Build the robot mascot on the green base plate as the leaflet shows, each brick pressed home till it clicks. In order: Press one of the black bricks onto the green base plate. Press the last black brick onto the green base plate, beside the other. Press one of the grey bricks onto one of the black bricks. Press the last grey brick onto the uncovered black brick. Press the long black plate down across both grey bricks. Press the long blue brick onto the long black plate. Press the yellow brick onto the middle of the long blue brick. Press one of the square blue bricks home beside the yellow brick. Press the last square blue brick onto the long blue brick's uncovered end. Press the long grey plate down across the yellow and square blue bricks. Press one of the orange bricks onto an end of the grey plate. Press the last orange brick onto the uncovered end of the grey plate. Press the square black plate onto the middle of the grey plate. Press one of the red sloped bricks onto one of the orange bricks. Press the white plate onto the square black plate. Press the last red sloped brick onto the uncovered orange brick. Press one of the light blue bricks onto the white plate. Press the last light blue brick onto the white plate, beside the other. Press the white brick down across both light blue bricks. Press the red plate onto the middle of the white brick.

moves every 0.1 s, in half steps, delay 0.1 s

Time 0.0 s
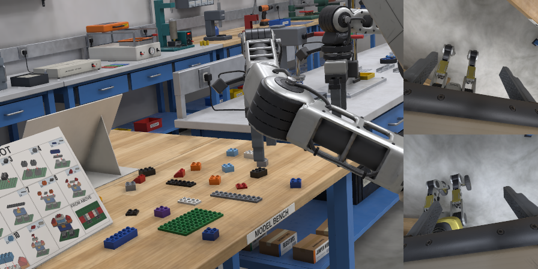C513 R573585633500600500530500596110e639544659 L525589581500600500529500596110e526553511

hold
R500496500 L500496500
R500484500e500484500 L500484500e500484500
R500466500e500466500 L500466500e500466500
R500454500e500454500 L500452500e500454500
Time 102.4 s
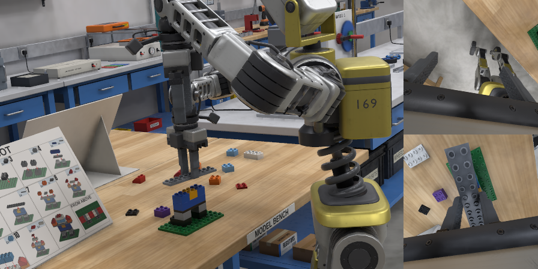C513 R482628672500600500571500429030e506578740 L486565572500600500509500600110e522543518

R493522484500478500500
R499524493500490500500
R500518497
R500510500
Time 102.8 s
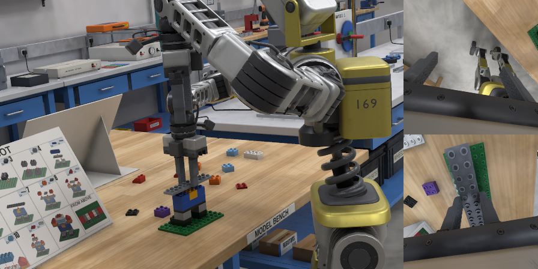C513 R481632670500600500578500437030e505580738 L486565572500600500509500600110e522543518

hold
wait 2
R499500499
R499502499
R499504499
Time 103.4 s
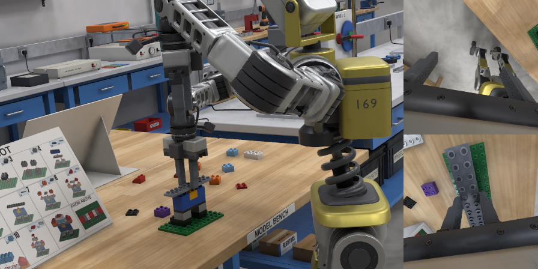C513 R480633670500600500578500437030e505580737 L486565572500600500509500600110e522543518

R500504500
R500504500
R500506500
R500508500
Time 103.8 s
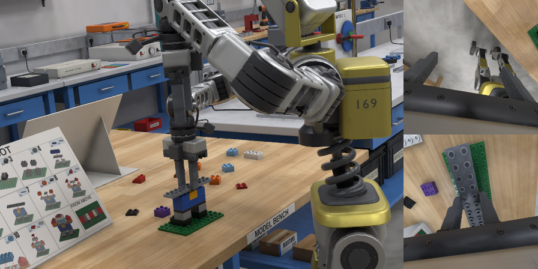C513 R480633670500600500578500437030e505581737 L486565572500600500509500600110e522543518

R500510500
R500524500e501502501
R500536500
R500538500
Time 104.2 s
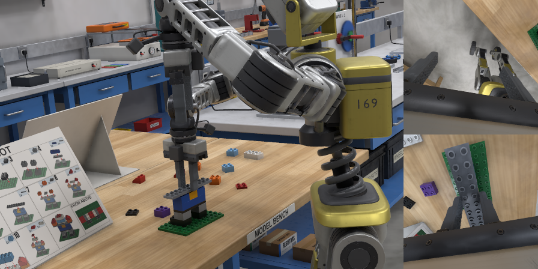C513 R480634670499600500578501437031e505580737 L487565572500600500509500600110e522543518

hold
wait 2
R500516500
R500504500500500497523
R500502500
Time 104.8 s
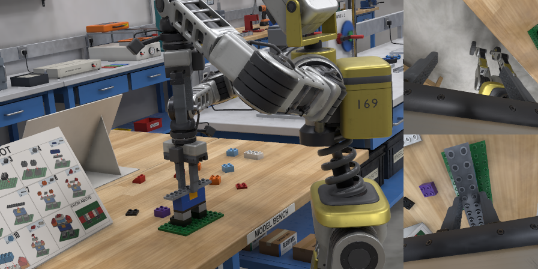C513 R480635670499600500578501437030e505581737 L487565571500600500509500600110e522543518

hold
hold
R500496500
R500484500
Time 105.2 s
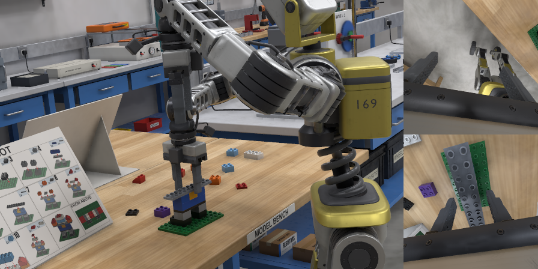C513 R480635670500600500578500437053e505581737 L486565571500600500509500600110e521543518

R501468504
R500456527500496500500
R501454551500494500500
R501470581500492500500
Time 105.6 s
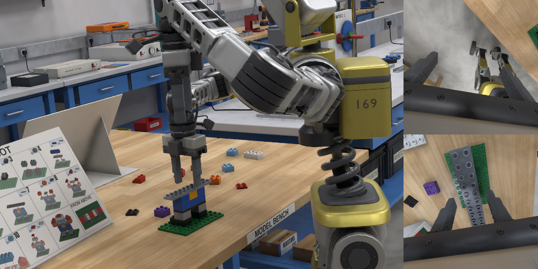C513 R480629672500600500579500438053e505578739 L486565571500600500509500600110e522543518

R502488602500488500500
R503502612500486500500
R503506612500488500500
R502510610500488500500
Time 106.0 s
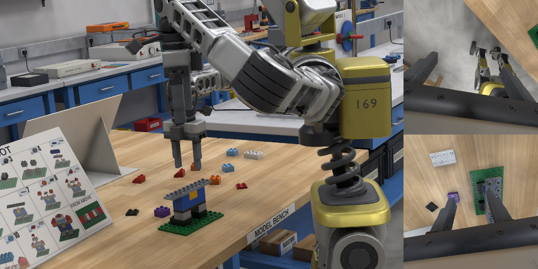C513 R481625692500600500583500445053e519574753 L486565572500600500509500600110e522543518

R502512610500488500500
R502514610500486500500
R502516610500486500500
R502518610501486501500
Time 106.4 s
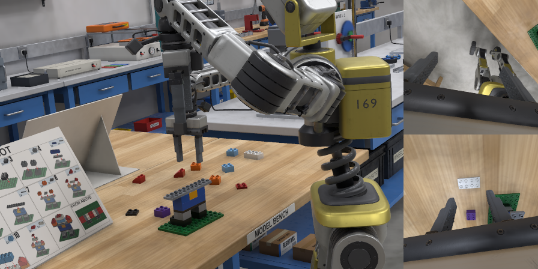C513 R481628715500600499588500453053e536571763 L486565572500600500509500600110e522543518

R502518610501486501500
R502520610501484499500
R500524609501484499500
R500528609500486500500
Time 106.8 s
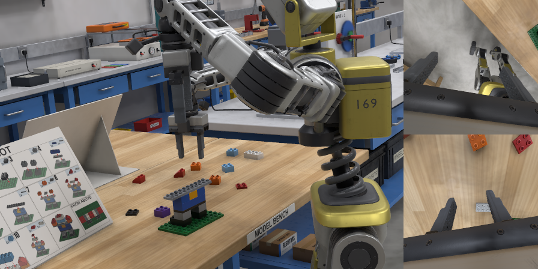C513 R482632739500600499593500462053e548569766 L486565572500600500509500600110e522543518

R502528608501486501500
R502530608501486501500
R501532606501486501500
R502534608500488500500
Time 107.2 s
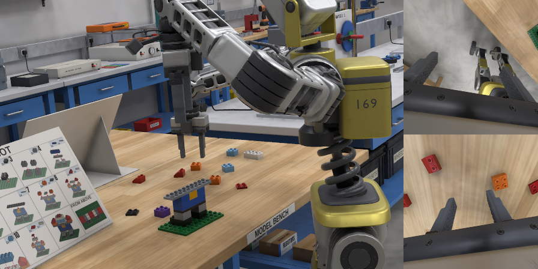C513 R482638762500600500596500472053e552568767 L486565572500600500509500600110e522543518

R502534605500488500500
R502534599503488500500e479508495
R500532591503488500500e471510492
R499522569501492501500
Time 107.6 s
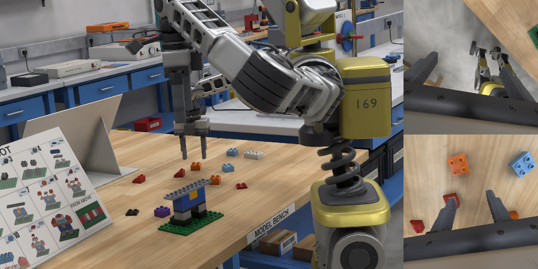C513 R483645784500600499598500481053e549570766 L486565572500600500509500600110e522543518

R500516544500494500500
R499508520
R500502506
R500500500
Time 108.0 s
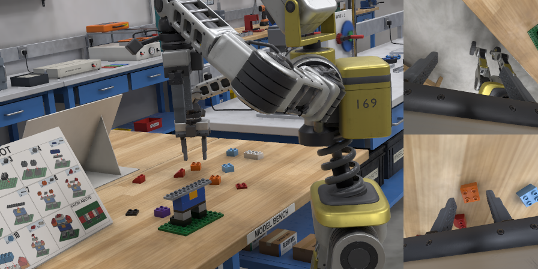C513 R483649795500600500599500485053e545573765 L486565572500600500509500600110e522543518

hold
R500502500500500500493
R500514500
R500528503500502500494
R500532503
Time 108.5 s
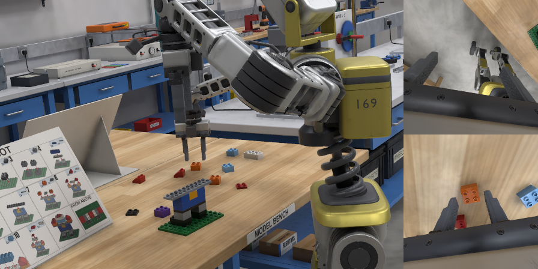C513 R483651795500600500599500485046e544574765 L486565571500600500509500600110e522543518

R500528500
R500518497
R500506500
hold
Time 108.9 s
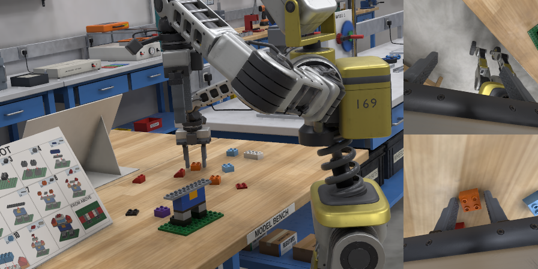C513 R483656795500600500599500484046e543575764 L486565572500600500509500600110e522543518

R500500500500500500460
R500500500500500500460
R500500500500500500460
R500500500500500500490
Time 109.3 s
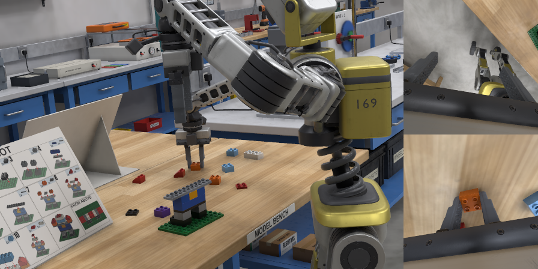C513 R483656795500600500599500485030e542576764 L486565572500600500509500600110e522543518

R500500500500500500490
R500500500500500500490
R500498500
R500486500
R500470497
R499452484500496500500
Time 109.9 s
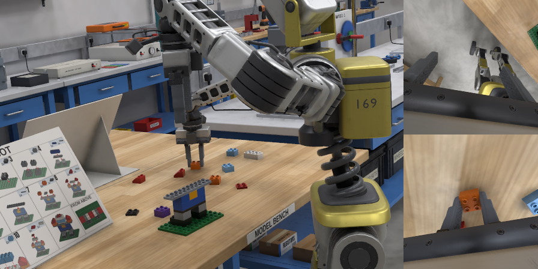C513 R483654795500600500599500484030e543575764 L486565572500600500509500600110e522543518

R497440465500492500500
R494444435500488500500
R492456412500484500500
R489466401500480500500
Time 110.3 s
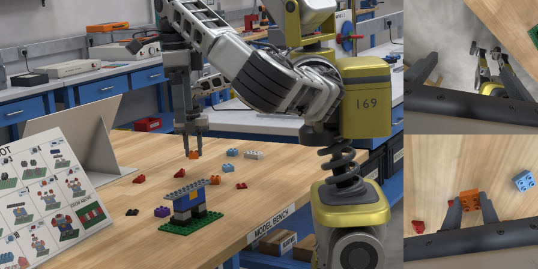C513 R482642785500600500600500491030e549570766 L486565572500600500509500600110e522543518

R489470398499480499500
R491472396499480499500
R490472395499478499500
R490474395499478499500
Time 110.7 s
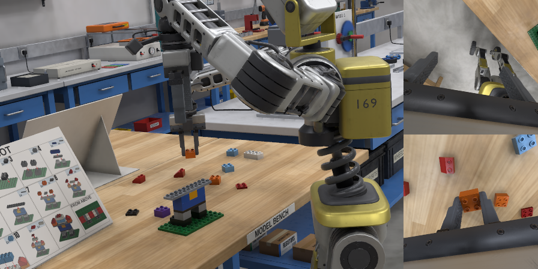C513 R480636764500600501600500506030e551568767 L486565572500600500509500600110e522543518

R490476395499478499500
R491476396499476501500e470496495
R491474396499474501500
R492474395499474499500
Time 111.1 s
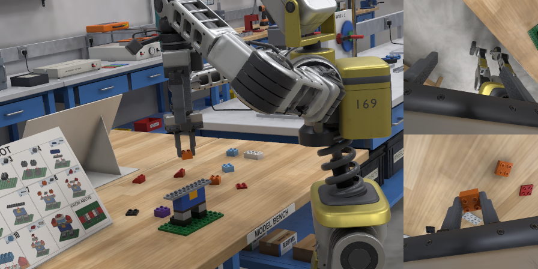C513 R478630741499600500597500524030e546569766 L486565572500600500509500600110e522543518

R492476395499474499500
R492478395500472500500
R492482395500472500500
R491486394500474500500
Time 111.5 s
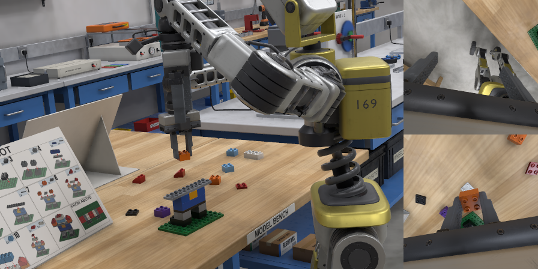C513 R476625719500600500590500543030e535570763 L486565572500600500509500600110e521543518

R491490394499474499500
R491494394499476499500
R492498392499476501500
R491500394499478501500
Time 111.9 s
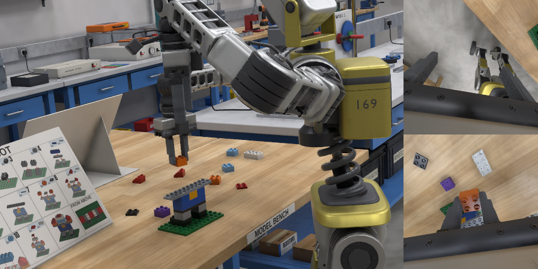C513 R474624693500600500580500560030e516572751 L486565572500600500509500600110e521543518

R490500392500478500500
R490502392500478500500e432504424
R491506394499478501500e440500424
R491514399499482501500
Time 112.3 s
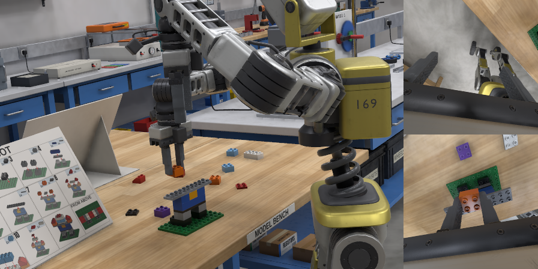C513 R472624673500600501570499571030e505574740 L486565572500600500509500600110e521543518

R492520412500484500500
R495524445500488500500
R497522476
R499516496
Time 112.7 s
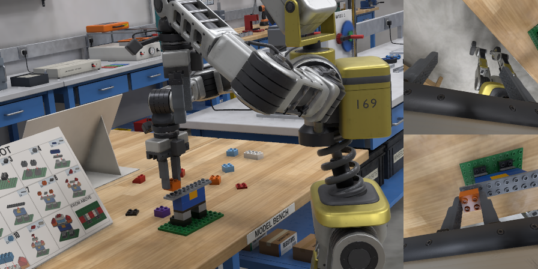C513 R471628658500600501563499578030e496575725 L486565571500600500509500600110e522543518

R500508500
hold
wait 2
R499502501
R497502500
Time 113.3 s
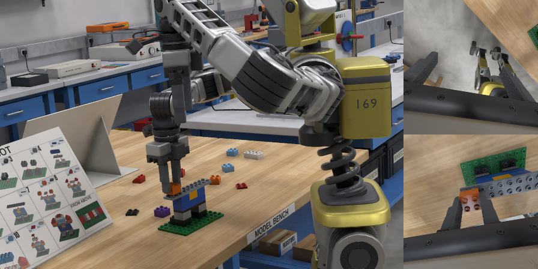C513 R470630657500600500563500578030e496576725 L486565572500600500509500600110e522543518

R497504500
R499504499
R500506500
R500508500
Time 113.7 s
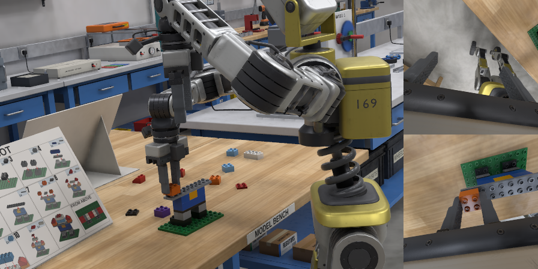C513 R470631657500600500563500578030e496577724 L486565572500600500509500600110e522543518

R500516500
R500524500
R500524500
hold
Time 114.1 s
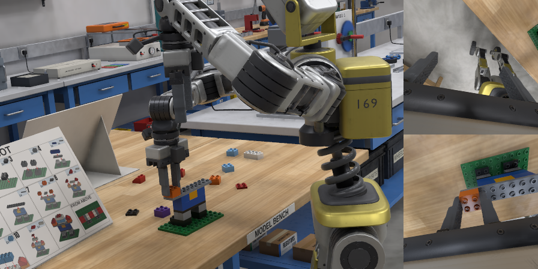C513 R470632657500600500563500578030e496577724 L487565572500600500509500600110e522543518

hold
R500510500
R500502500500500500524
hold
hold
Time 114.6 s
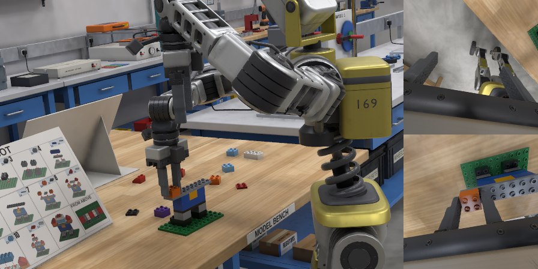C513 R470632657501600500562499578054e496578724 L486566571500600500509500600110e522543518

hold
R500496500
R500484500
R501468504
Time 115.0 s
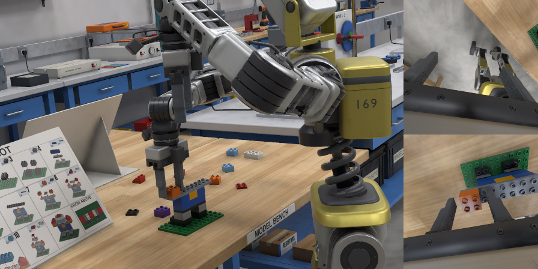C513 R470632657500600500562500578054e496577724 L486565572500600500509500600110e522543518

R506452521500496500500
R511444544500492500500
R519460573500486500500
R528484594500482500500
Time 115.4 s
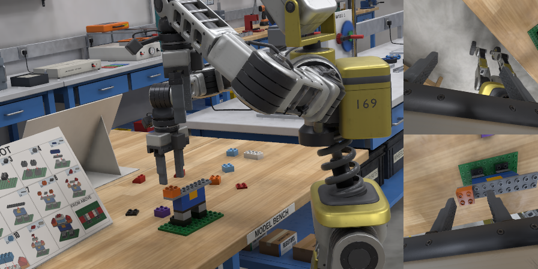C513 R471623662500600500560500580054e498573729 L486565571500600500509500600110e522543518

R530506606500482500500
R532516607500484500500
R530524606501484499500
R530530603501484499500
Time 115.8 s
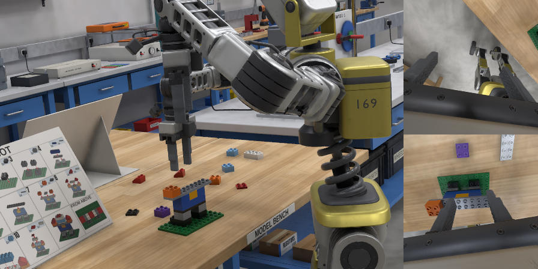C513 R477622683499600500550501587054e511572747 L486565572500600500509500600110e522543518

R530536600501486499500
R530538600500488500500
R529538601500488500500
R529540601500486500500
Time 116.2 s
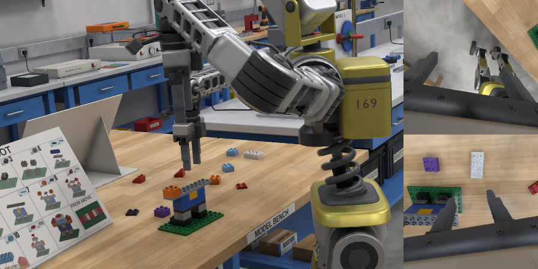C513 R484629705500600500540500592054e530572760 L486565572500600500509500600110e522543518

R529542599500486500500
R529542599501488499500
R530542600501488499500
R528540600500488500500
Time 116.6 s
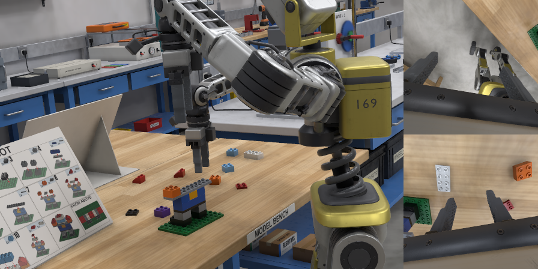C513 R491639729500600500530500595054e552569767 L486565572500600500509500600110e522543518

R528538594501488501500
R527536587501490501500
R520528566500492500500
R513518543500494500500
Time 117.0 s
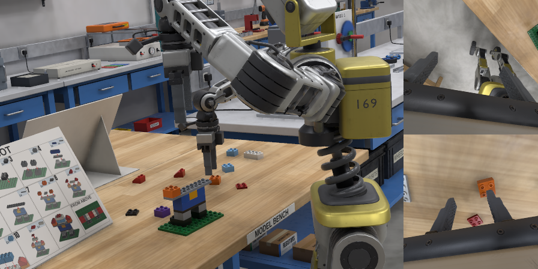C513 R497647748500600500522500597054e561566768 L486565572500600500509500600110e522543518

R506508521
hold
hold
hold
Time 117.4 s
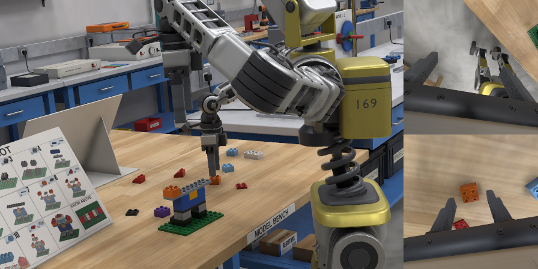C513 R498649752500600500520500598054e563565768 L486565572500600500509500600110e522543518

hold
R499500499
R497500497
hold
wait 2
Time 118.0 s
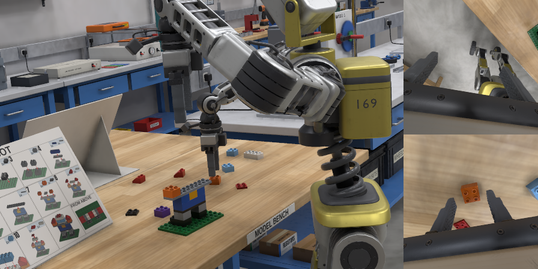C513 R498649752500600500520500598054e562566768 L486565572500600500509500600110e522543518

R500514500500502500493
R499528501500502500492
R499534501
R500530500
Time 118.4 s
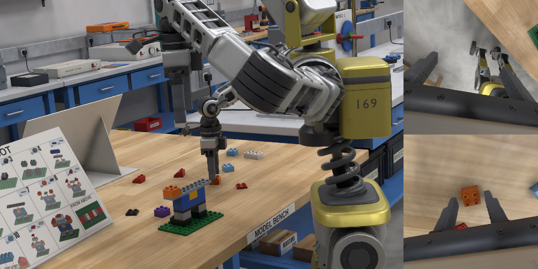C513 R498653752500600500521500598046e561566768 L486565572500600500509500600110e522543518

R501518499
hold
hold
R500500500500500500460
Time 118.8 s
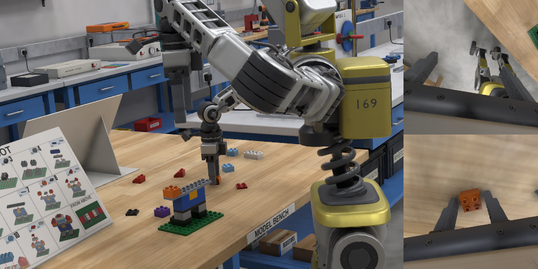C513 R498656752500600500521500598046e560568768 L486565572500600500509500600110e522543518

R499500501500500500460
R500500500500500500460
R500498500500500500490
R500500500500500500490
R500500500500500500490
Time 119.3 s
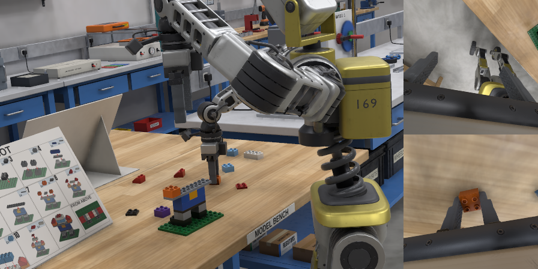C513 R498656752500600500521500598030e560568768 L486565572500600500509500600110e522543518

R500498500
R500484500
R500468497
R499448484500504500500
R498434466500508500500
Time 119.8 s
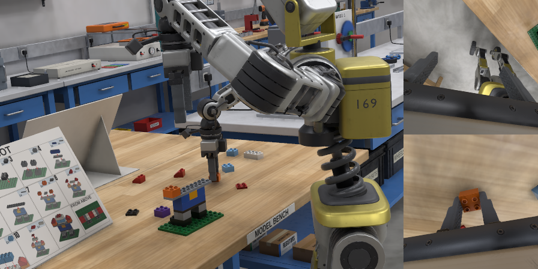C513 R498652752500600500521500598030e561567768 L486565572500600500509500600110e522543518

R495434439500514500500
R492444415500518500500
R491452402499520499500
R491456399499522499500
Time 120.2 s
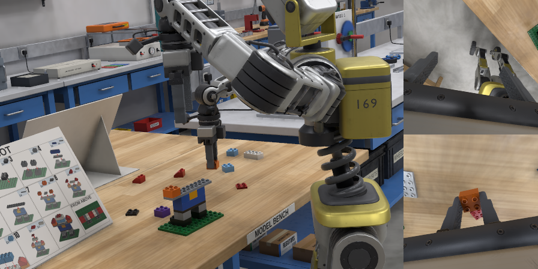C513 R496638737499600500532500595030e558566768 L486565572500600500509500600110e522543518

R492460398499522499500e435510492
R492462398500522500500
R491462396500524500500
R491466394499524499500
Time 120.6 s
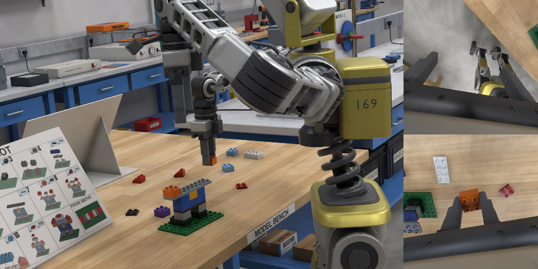C513 R495630718500600500545500589030e548568766 L486565572500600500509500600110e521543518

R488476393499520499500
R485486393500516500500
R485500396500514500500
R486512409499514501500
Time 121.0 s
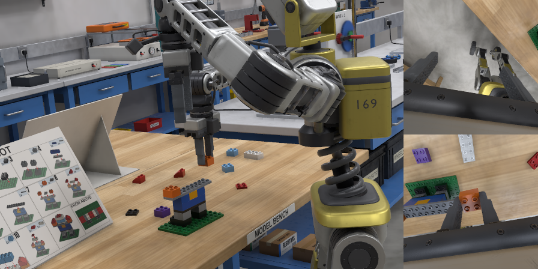C513 R492625695500600501558499582030e527572758 L486565572500600500509500600110e521543518

R492524442e453514462
R497526476
R499518496
R500510500
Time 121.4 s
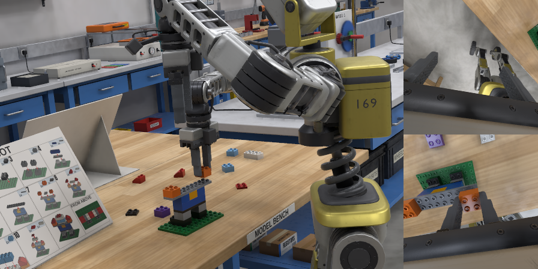C513 R490629682500600500563500578030e515575750 L486565571500600500509500600110e522543518

hold
hold
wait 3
R501500501
hold
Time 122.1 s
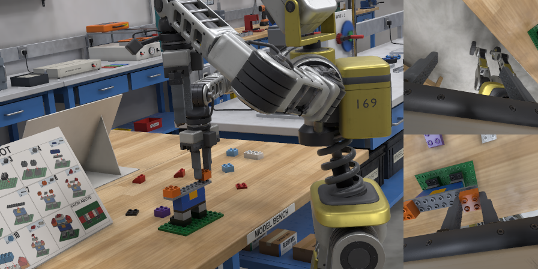C513 R490630682500600500563500578030e516576750 L486565572500600500509500600110e522543518

hold
hold
R499500501
R497502500
R497504500
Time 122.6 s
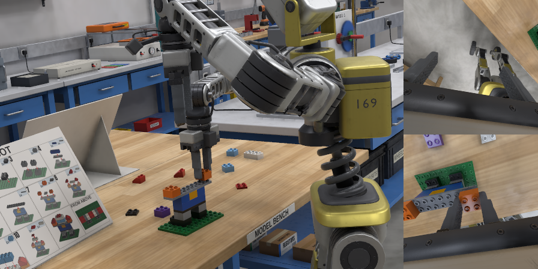C513 R490630682500600500563500578030e516576750 L486565572500600500509500600110e522543518

R500506500
R500506500
R500508500
R500514500
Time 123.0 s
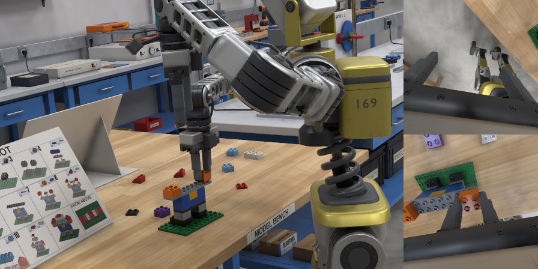C513 R490631682500600500563500578030e516576750 L486565572500600500509500600110e522543518

R500522500
hold
R500516500
hold
hold
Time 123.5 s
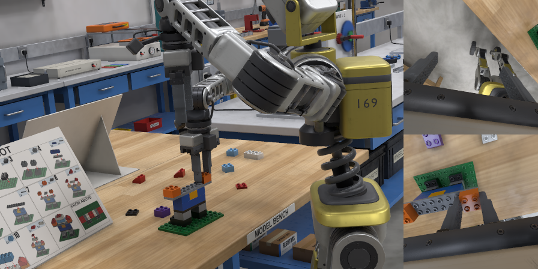C513 R490632682500600500562500578030e516577750 L487565571500600500509500600110e522543518

R500510500
R500502500500500500524
hold
R500502500500500500500
hold
